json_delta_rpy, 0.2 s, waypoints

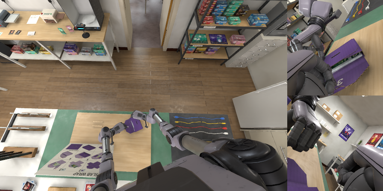R 365 45 54, 34 48 -81, 46 66 59, 6, tips 14 21 108, 22 42 64, 5 40 64, -11 38 59, -27 36 54. L 288 153 34, 5 -20 -98, -20 96 -21, 10, tips 15 -18 108, 21 -41 87, 5 -44 74, -11 -40 66, -27 -38 60. Base. Camera 210 -20 1026, 31 -12 -94, -36 -93 0

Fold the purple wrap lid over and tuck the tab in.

{"right": {"position": {"x": -3.5, "y": 0.9, "z": -0.2}, "rotation": {"roll": 0.1, "pitch": 0.4, "yaw": -0.3}, "grip": 0.08, "thumb": {"thumb_x": 1.3, "thumb_y": -2.8, "thumb_z": 0.2}, "index": {"index_x": 0.0, "index_y": 0.0, "index_z": 0.3}, "middle": {"middle_x": 0.0, "middle_y": -0.4, "middle_z": 0.1}, "ring": {"ring_x": 0.5, "ring_y": -0.5, "ring_z": 0.5}, "little": {"little_x": -0.2, "little_y": -0.5, "little_z": 0.3}}, "left": {"position": {"x": -0.8, "y": 0.4, "z": -0.2}, "rotation": {"roll": 0.6, "pitch": 0.3, "yaw": 0.0}, "grip": 0.08, "thumb": {"thumb_x": 0.5, "thumb_y": -0.6, "thumb_z": -0.2}, "index": {"index_x": 0.0, "index_y": 5.0, "index_z": -11.0}, "middle": {"middle_x": 0.0, "middle_y": 0.0, "middle_z": 0.3}, "ring": {"ring_x": 0.0, "ring_y": 0.1, "ring_z": 0.3}, "little": {"little_x": 0.0, "little_y": 0.0, "little_z": -0.3}}, "base": {"forward": -0.1, "left": 0.1, "turn_left": 0.0}}
